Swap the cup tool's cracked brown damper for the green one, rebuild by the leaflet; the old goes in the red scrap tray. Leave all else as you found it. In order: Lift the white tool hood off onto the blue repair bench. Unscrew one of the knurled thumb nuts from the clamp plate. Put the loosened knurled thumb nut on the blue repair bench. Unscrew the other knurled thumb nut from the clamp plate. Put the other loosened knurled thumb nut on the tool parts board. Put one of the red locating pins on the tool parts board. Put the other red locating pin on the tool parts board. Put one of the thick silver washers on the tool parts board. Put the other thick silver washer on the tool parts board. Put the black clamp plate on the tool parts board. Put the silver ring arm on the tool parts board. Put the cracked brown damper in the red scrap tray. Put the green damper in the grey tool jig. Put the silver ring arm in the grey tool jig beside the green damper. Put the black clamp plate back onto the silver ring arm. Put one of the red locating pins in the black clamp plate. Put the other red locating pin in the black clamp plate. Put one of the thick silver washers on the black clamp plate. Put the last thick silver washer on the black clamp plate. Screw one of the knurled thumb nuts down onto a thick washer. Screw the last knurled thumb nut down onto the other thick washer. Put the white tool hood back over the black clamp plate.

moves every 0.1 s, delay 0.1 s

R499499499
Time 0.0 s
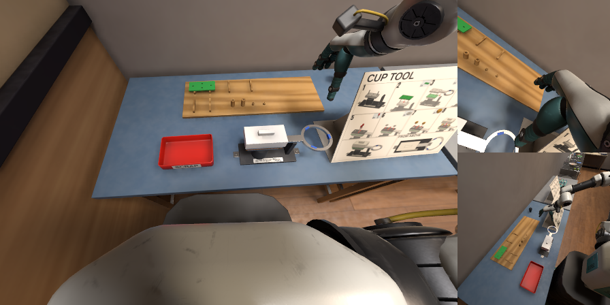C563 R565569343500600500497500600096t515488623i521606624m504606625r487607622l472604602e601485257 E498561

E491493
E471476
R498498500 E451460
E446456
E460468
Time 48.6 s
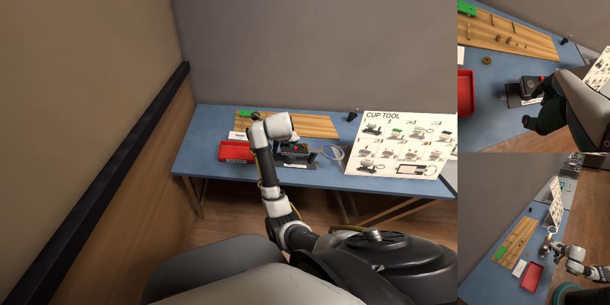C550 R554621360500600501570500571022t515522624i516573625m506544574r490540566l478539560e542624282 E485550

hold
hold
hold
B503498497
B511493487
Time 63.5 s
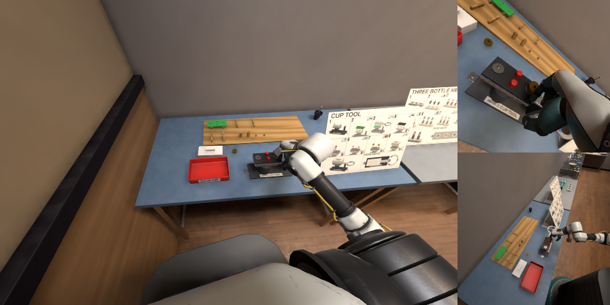C550 R559630354500600500491500600019t515521624i516566624m506543574r490540566l479539559e597608264 E485550

R488497525i498505501
R476496517500504500500i500504501
R480496508500519500500
R491498502500537499500
R499499499500549499500i500501500
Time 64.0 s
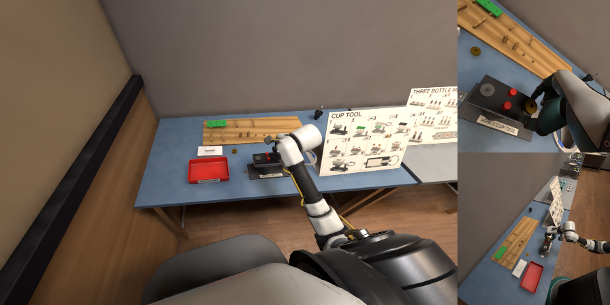C550 R554629361499600500516500599021t515521624i515571625m506543574r490540566l479539559e567624272 E485550

R500499499500553499500
R500499499500555499500
R500499499500553498500
R500498500500538498500
R501498500500518498500
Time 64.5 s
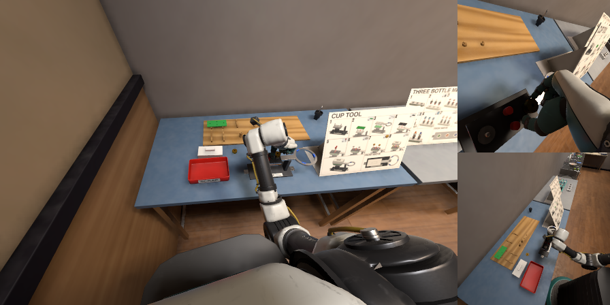C550 R554629361499600500584501554022t515521624i515572625m506543574r490540566l479539559e538624280 E485550

hold
hold
hold
R499498499
hold
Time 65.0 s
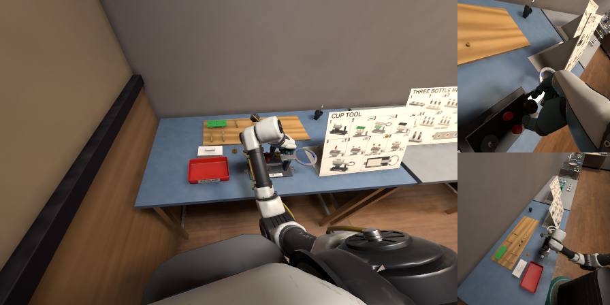C550 R554629361500600500587500550022t515521624i515572625m506543574r490540566l479539559e537624281 E485550

hold
R500499499
hold
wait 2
Rt500504500i500495500
hold
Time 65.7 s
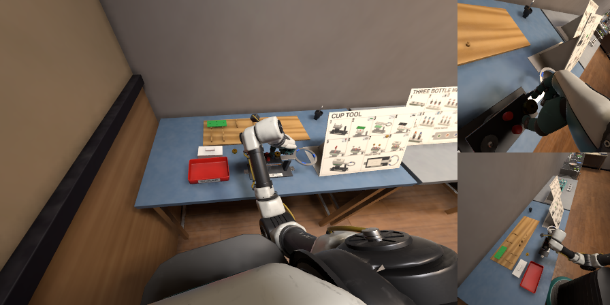C550 R554630361500600500587500550022t515521624i515572625m506543574r490540566l479539559e538624281 E485550

Rt500504500i500495500
Rt500503500i500495500
Rt500503500
Rt500503500i500499500
Rt501500500i500498499
Rt500505499i501492498m500500499
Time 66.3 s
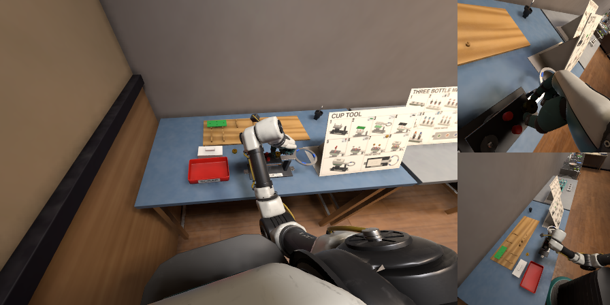C550 R554630361501600500587500550012t515527624i515565625m507543574r490540565l479539559e538624281 E485550

Rt501511498i502487497m500500497r500500497l501500498
Rt501514497i502485496
R499498499500492500500m500500497r500500497l501500497
R499498499500473501500t501514496i503485496m500500497r500500497
R499498499500456501500m500500497l501500497
R500498499500448500500m500500497r500500497
R500498499501446500500
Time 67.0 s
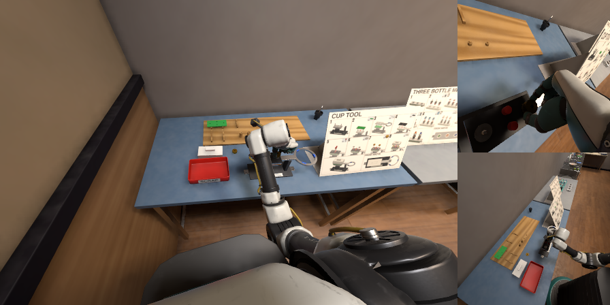C550 R554630361500600499559501580011t515528624i516564626m507543569r491540561l480539555e551626275 E485550

R499498499501447500500i501485495m500500497r499501497l500500498
R498498499500448500500
R498498499499449501500i501486495m500500497l500501499
R498498499499449501500
R499498499499449501500m500501498r500501499l500501499
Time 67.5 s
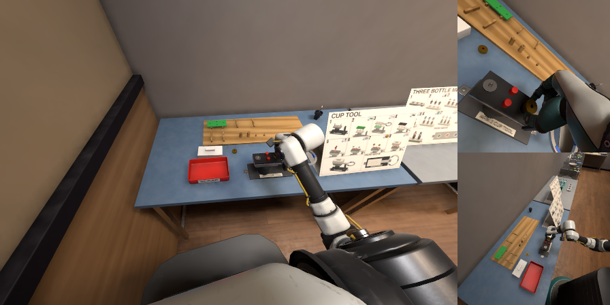C550 R554629361501600500473501596011t515528624i515564625m507543564r490541557l479540552e592611271 E485550

R499498499500449501500
R499498500500450502500
R500498500499451502500m500501499r500501499l500501499
R500497500499460501500
R499496500500472501500
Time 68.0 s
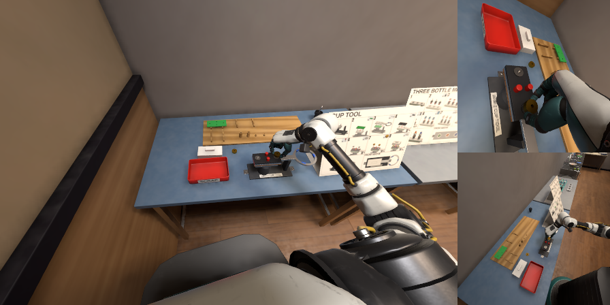C550 R553630361500600500409500542011t515528624i515564625m507545563r490542556l478541551e599600281 E485550

R499496500500480500500
R499496499500482500500
R499496499500482500500
R499497499500483500500
R499497500499489500500
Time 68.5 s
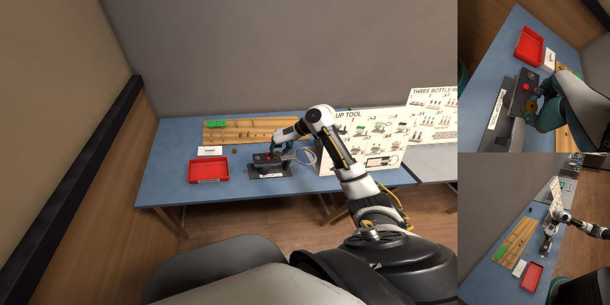C550 R553629361500600501400500507012t515528624i515564625m507545562r490542556l478541551e592601288 E485550

hold
R499498499
hold
hold
hold
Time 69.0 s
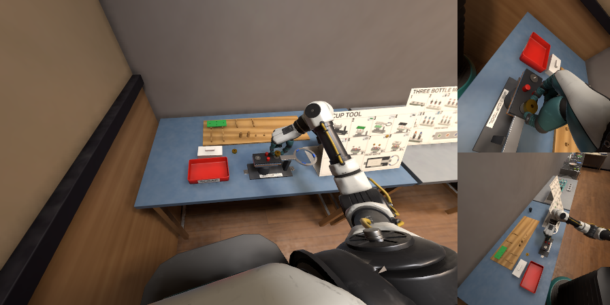C550 R553628361500600500400500500012t515528624i515564625m507545562r490542556l478541551e591601289 E485550

R497488502501502500500
R494480506501506500500
R484484517500515500500
R474496527500523500500
R468507534500528500500t502512497i502486496l500501500
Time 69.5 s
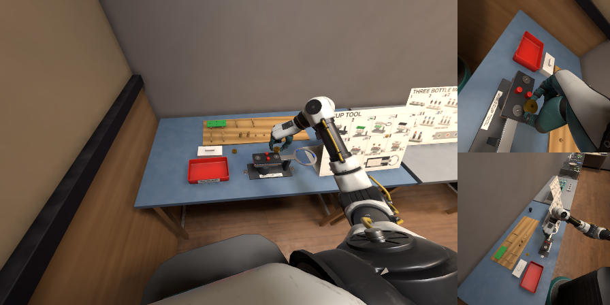C550 R549624366500600500401500514012t515528624i515564625m507545562r490542556l478541551e585604293 E485550

R466513536500530499500
R466516537500531499500
R466517536501531499500
R467517535501531499500
R467518535501531499500
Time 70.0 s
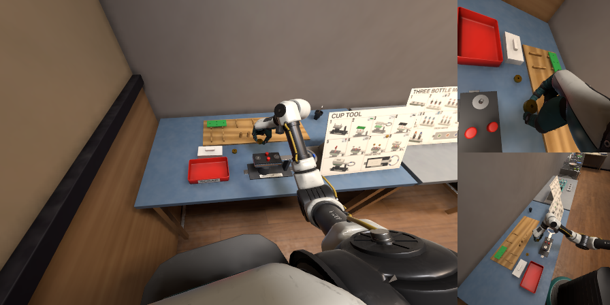C550 R534631384500600499421500561012t515528624i515564625m507545562r490543556l478542551e557612298 E485550

R468518535501531499500
R468518536501531499500
R467518536502531499500
R467518535502530499500
R471522530501526499500
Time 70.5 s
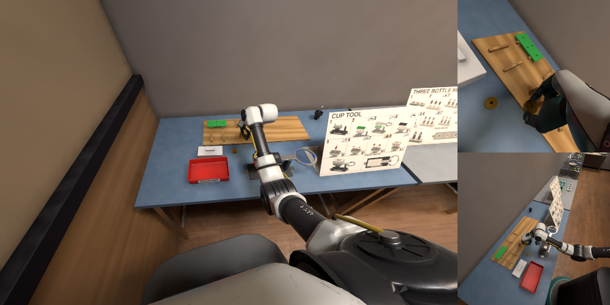C550 R518641402499600499463501593012t515528624i515564625m507545562r490543556l478542551e532608304 E485550

R475526526501523499500
R483527516501516499500
R491524508502508499500
R497516502502503499500
R499507499
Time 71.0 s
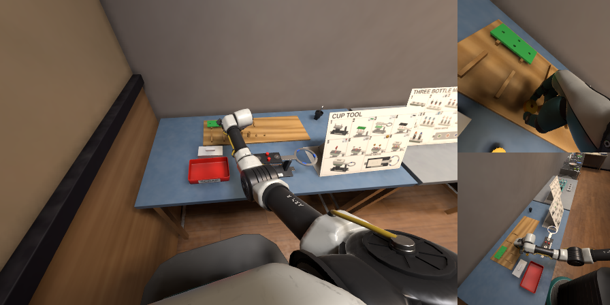C550 R509654412500600499490501600012t515528624i515564625m507545562r490543556l478542551e523600309 E485550

hold
hold
hold
hold
hold
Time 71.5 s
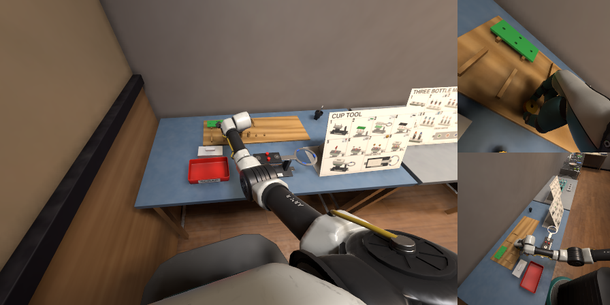C550 R509655412500600500491500600012t515528624i515564625m507545562r490543556l478542551e523600309 E485550

R500498498
hold
hold
R500499499500501500500t500511497i502488497
Rt500505499i501495499
Rt500499500i500501500
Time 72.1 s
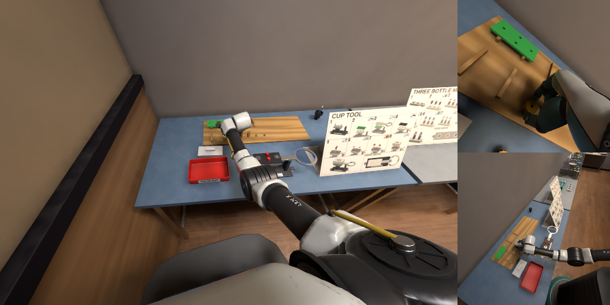C550 R509655412500600500492500600012t515527624i515564625m507545562r490543556l478542551e523600309 E485550

R500497498t501498500i500503500
R500487498500499500500t501496500i500504500
R501476496500498500500t500494500i500507500m500499504r500498502l500499501
R507470488500494500500t500496500m500499506r500498506l501498505
R513471476500489500500i500503500m500500506l500499503
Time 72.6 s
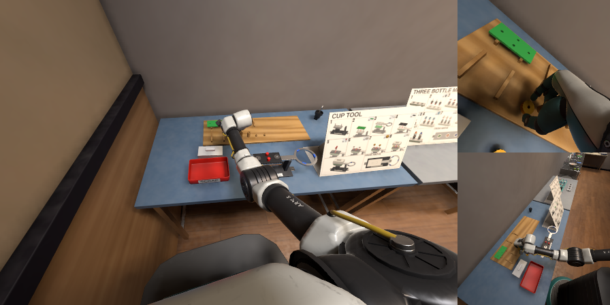C550 R510649411500600500490500599021t516522624i515571626m507544565r490541557l478541552e524603307 E485550

R519472466500484500500t499500500m499500506l501499505
R523474459499481500500m499500505r500500502l501499504
R526475456499479500500m500499504r500500502
R527475455499477500500m500500502r500500502l500500502
R527475455499477500500m500500502r500500502
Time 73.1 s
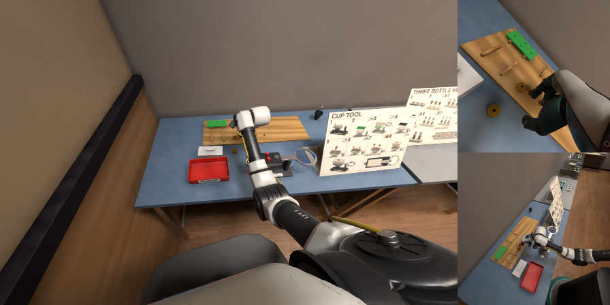C550 R521637393500600501461499592022t515521624i515573626m506543573r490540563l479539558e539616296 E485550

R526475455499478500500r500500502l500500501
R527476454499478500500
R527479454499477501500r500500501
R528485453499477501500
R527492453499477500500
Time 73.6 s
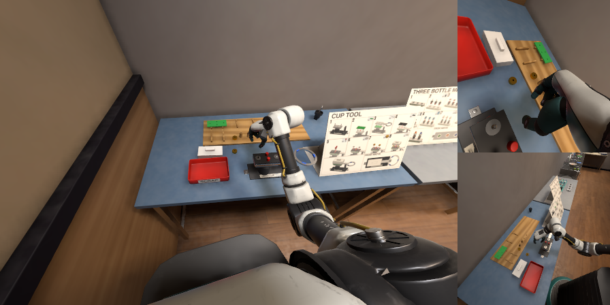C550 R535626371500600501429499571022t515521624i515573626m506544574r490540566l479539559e571616286 E485550

R523498460499480500500
R516502470498485501500
R508502483498491501500
R502500493
hold
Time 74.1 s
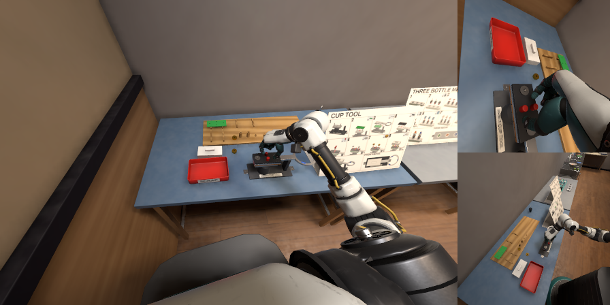C550 R543626356500600500413500550022t515521624i515573626m506544574r490540566l479539559e594605278 E485550

hold
hold
hold
hold
R499499500
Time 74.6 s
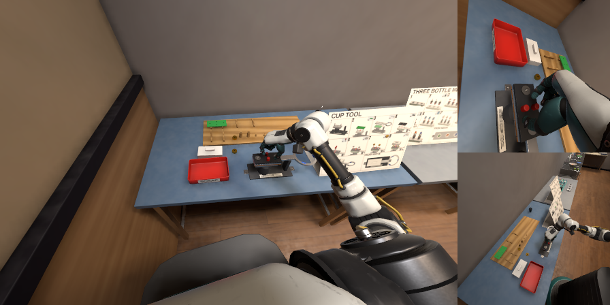C550 R544626356500600500413500550022t515521624i515573626m506544574r490540566l479539559e595605278 E485550

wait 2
R498504500t501502500i500497500
R498510500t501505500i500494500
R498513499t500505500
R498511499t500504500
R498506499t500503500i500495499
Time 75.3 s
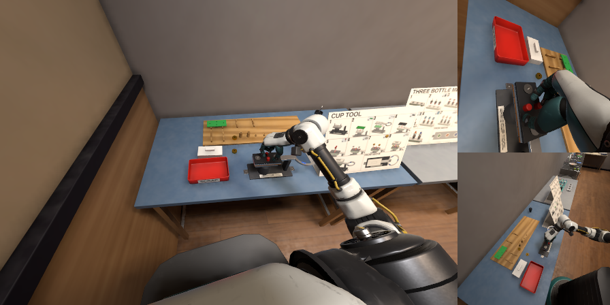C550 R543630356500600500413500550015t515526624i515567626m506544574r490540566l479539559e593608277 E485550

Rt500501500i500499500
hold
hold
Rt500504500i500495500
hold
Rt500504500i500494500
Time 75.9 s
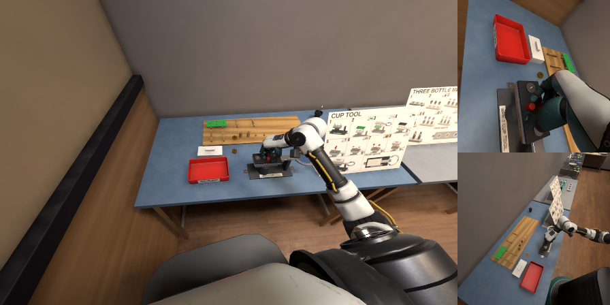C550 R543632356500600500413500550007t515531624i516561626m506544574r490540566l479539559e592608276 E485550

Rt499504500i500494500
Rt499504500
Rt500502500i500498499
Rt501503499i501494498m500500499
Rt501508498i502490497m500500497r500500497l500500497
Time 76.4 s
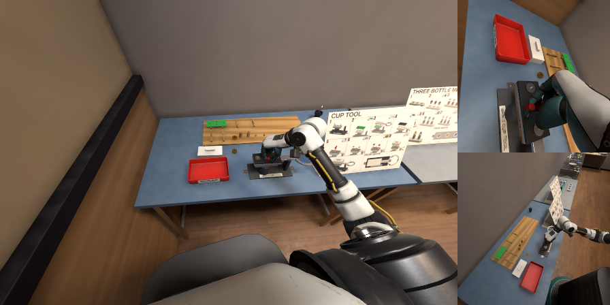C550 R543632356500600500413500550004t515532625i516558626m506544574r490540566l479539559e592608276 E485550

R499498500t501508497l501500497
R499490500t501510497m500500497r500500497
R499482500i501491497m500500497r500500497l501501498
R499476499t501509498m500500497l500500498
R499475499m500500497r500500497l500500498
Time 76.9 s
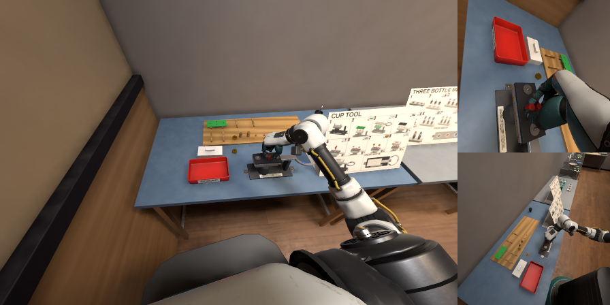C550 R543626356500600500413500550003t515533624i516557626m506544569r490540561l479540555e594606278 E485550

R499474500m500500497r500500497l500500498
R497475505500502500500
R491482519500507500500m500500497r500501498l500501498
R484491534501512501500
R478502545500515501500m500500497r499501498l500501498
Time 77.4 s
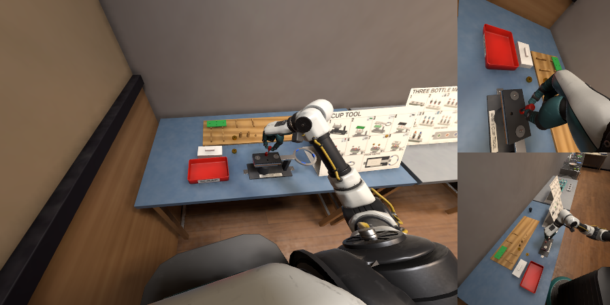C550 R540617364499600500418499557003t515533624i516557626m506544565r491541558l479541552e585608287 E485550

R477510549500516500500
R477514550500516499500
R478516548501516499500m500501499r500502499l500501500
R478516548501517499500
R478516547501517499500
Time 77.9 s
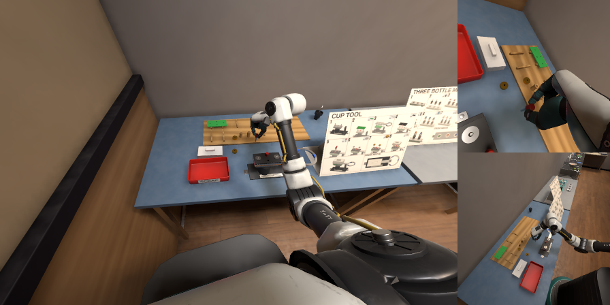C550 R530624388499600499437500577003t515533624i516557626m506545563r490543556l478542551e553611300 E485550

R478516548501517499500
R479516548501516499500
R479515546502516499500
R481514543502515499500
R486515530502511500500
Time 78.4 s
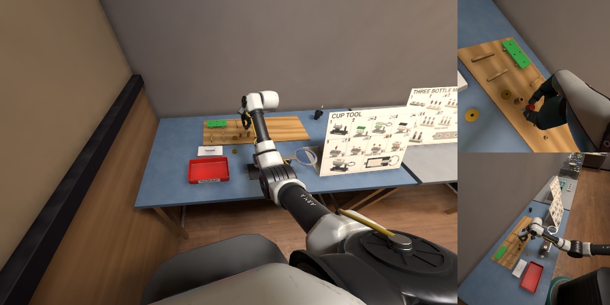C550 R520632412499600499460500592003t515533624i516557626m506545563r490543556l478542551e535599312 E485550

R491516517502507500500
R496512506
hold
R500499499
hold
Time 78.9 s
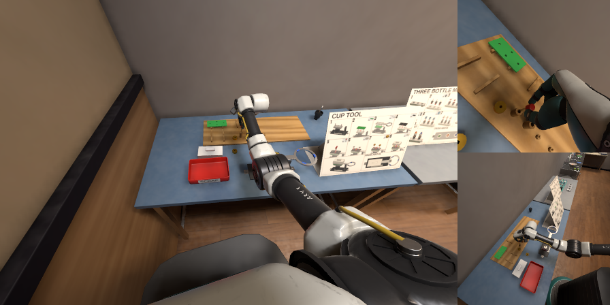C550 R518637417499600501466499594003t515533624i516557626m506545563r490543556l478542551e532596315 E485550

hold
R499499499
R499499499501500500500
R499499499502500500500
R499499499
R499500499
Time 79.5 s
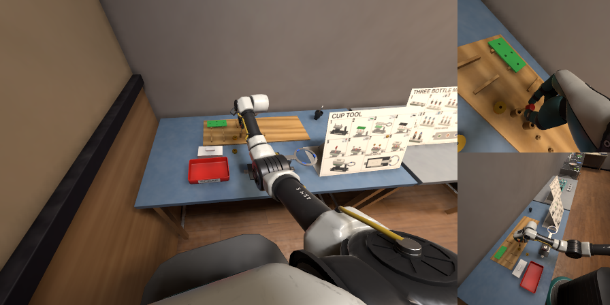C550 R518637417499600503466497594003t515533624i516557626m506545563r490543556l478542551e532596314 E485550

R499502499501500500500
R499503498
R499504498
R499504498
R499505499
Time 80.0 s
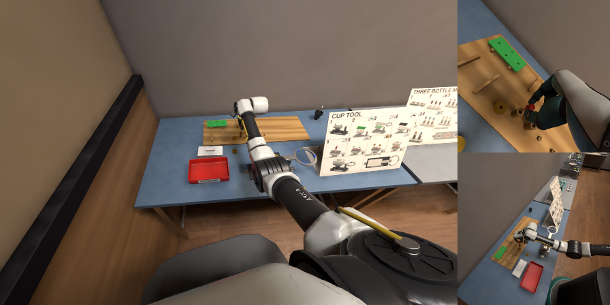C550 R518639417499600504466496594003t515533624i516557626m506545563r490543556l478542551e532597314 E485550

R499498498
hold
R500497499t502509497i501493498
hold
hold
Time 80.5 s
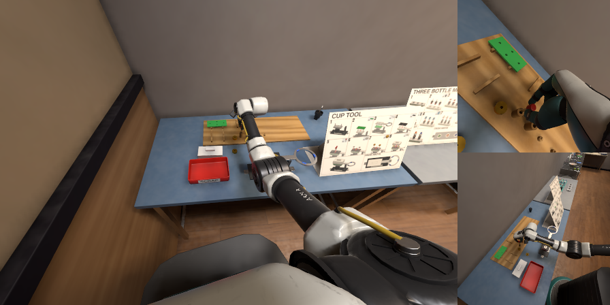C550 R518639417499600503466496594002t516534624i516557626m506545563r490543556l478542551e532597314 E485550

Ri501491497
R499496498t501511497i502488496
R499494499t501508498i502491497
R499492499t500506499i501493498m500500501
Rt500506498r500500501l501499500
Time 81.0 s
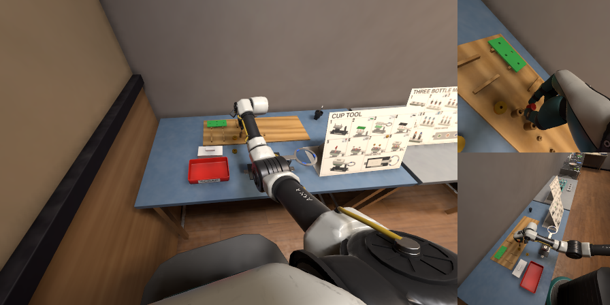C550 R518638417499600503466496594002t516534624i516557626m506545563r490543556l478542551e532597314 E485550

Rl501499501
hold
hold
hold
hold
R500498497
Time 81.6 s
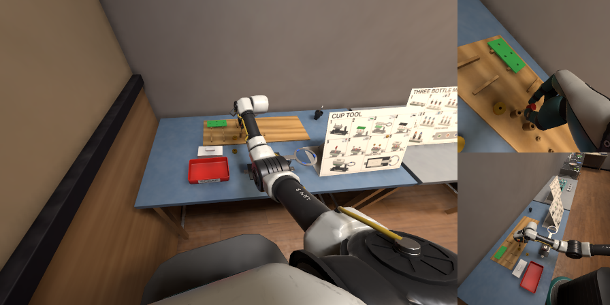C550 R518638417499600503466496594003t516534624i516557626m506545563r490543557l479541552e532597314 E485550

hold
hold
R499497499
hold
hold
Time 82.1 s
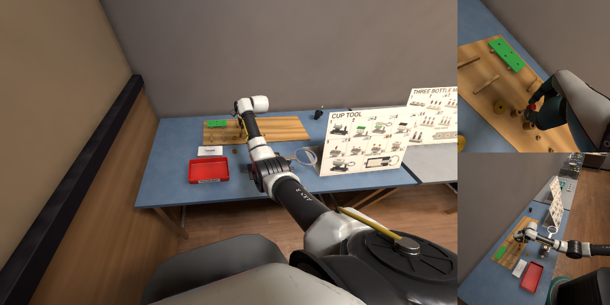C550 R518637417499600504466496594003t516534624i516557626m506545563r490543557l479541552e532597314 E485550

hold
R499498498501500499500
hold
R498499498501500499500
R498499498502500499500
R498499498502500498500
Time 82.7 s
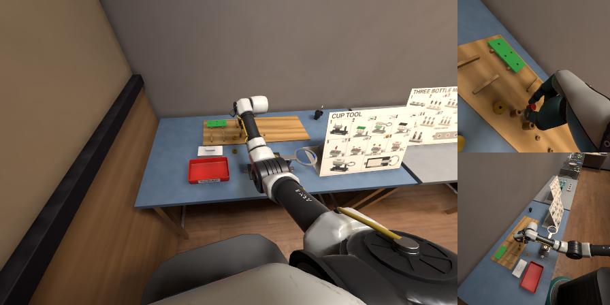C550 R518638417500600505466495594003t516534624i516557626m506545563r490543557l479541552e531598313 E485550

hold
R499498498501500499500
R499498498502500499500
R498499498
R498499498501500499500
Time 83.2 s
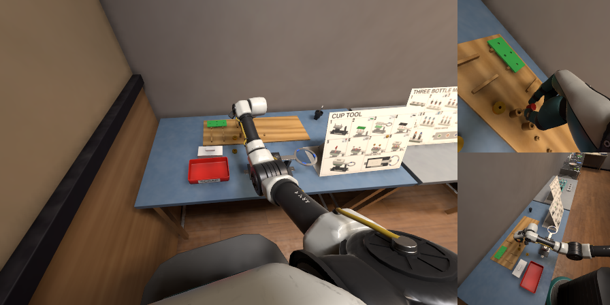C550 R517638417502600508466493594003t516534624i516557626m506545563r490543557l479541552e531599312 E485550

R499499498501500499500
R500500499
R500500499
R500500499
hold
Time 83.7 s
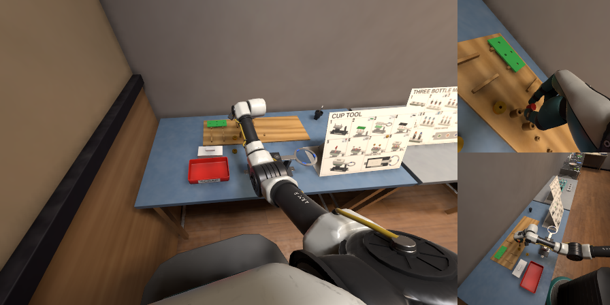C550 R517639417503600509466493594003t516534624i516557626m506545563r490543557l479541552e531600311 E485550

R499500498
R499500498
R499500499t499506498i501492497m500499501
R499500499
R499500499
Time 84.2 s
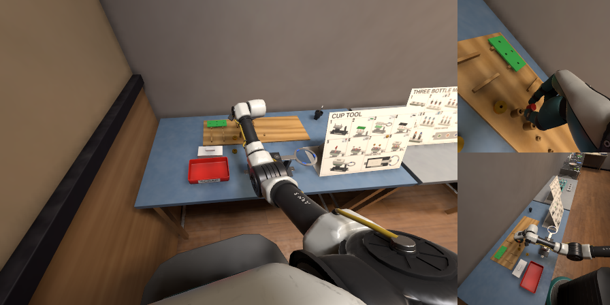C550 R517640417503600509466493594002t515533624i516557625m506544564r490543557l479541552e531600311 E485550

R499502498
R499504498
R500505498
R500504499
R500504499
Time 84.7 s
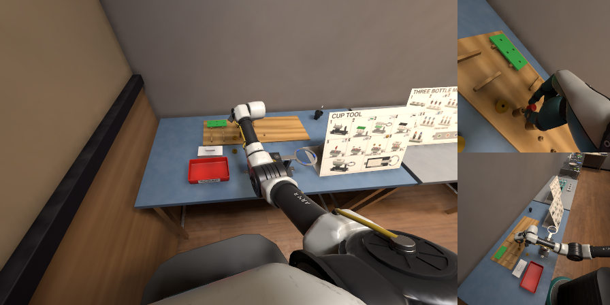C550 R517642416503600508466493594002t515533624i516556625m506544564r490543557l479541552e531600311 E485550

R499504499
R499504498
R499504498t501508498i501494498
R499504499
R499505499
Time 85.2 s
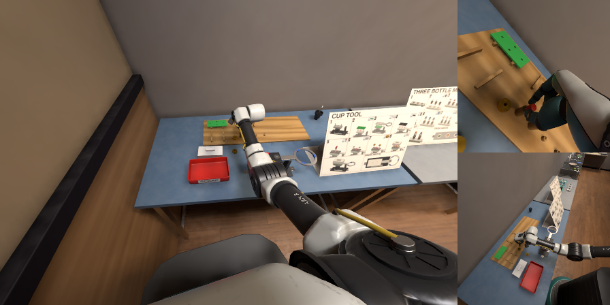C550 R517645416503600508466493594002t515533624i516557625m506544564r490543557l479541552e530600311 E485550

R500504499
R500503498
R500501499
hold
hold
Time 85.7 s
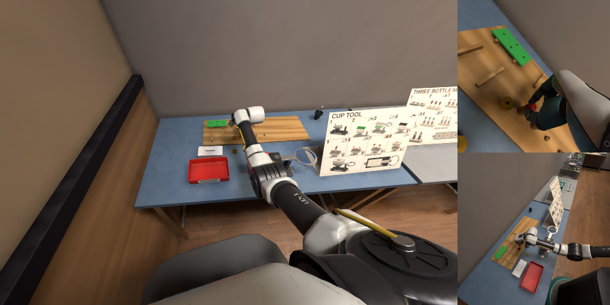C550 R517647417503600509466493594002t515534624i516557626m506544564r490543557l479541552e531600311 E485550

R499498498
hold
hold
Rt501506499
Rt500502499i500497499
Rt500499500i500501500
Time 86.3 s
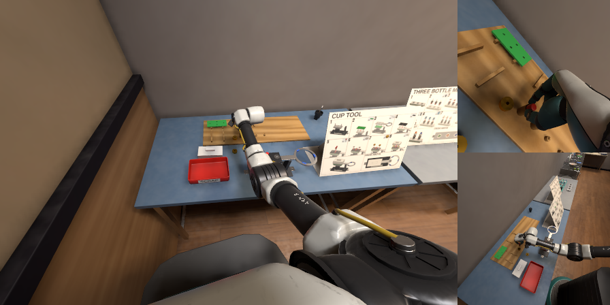C550 R517647416503600509466493594003t515533624i516557626m506544564r490543557l479541552e530601311 E485550

R499496499t500497500i500503500
R500486498t500496500i499505500
R501475496500499500500t500494500i499508500m500499503r500499502l500499502
R507470483499494500500t500497500m500498504r500498506l500499504
R514472468498489500500m500500507r500499504l500499503
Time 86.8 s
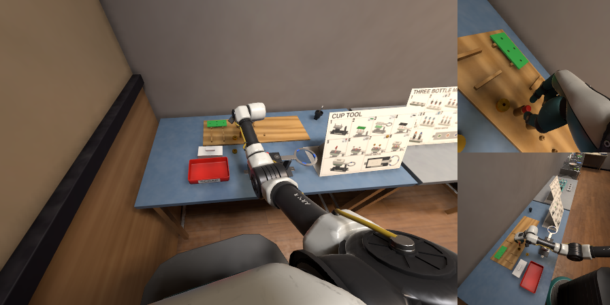C550 R518640414503600508463493593012t515527624i515565626m507543567r490541560l478540554e532602309 E485550

R520476456498484500500m500500505r500500504
R524480450497481500500m500501504r500500502l500500502
R524483448497480500500r500500502l500500503
R524483447497480500500m500500502r500500502l500500502
R523483448496480500500l500500502
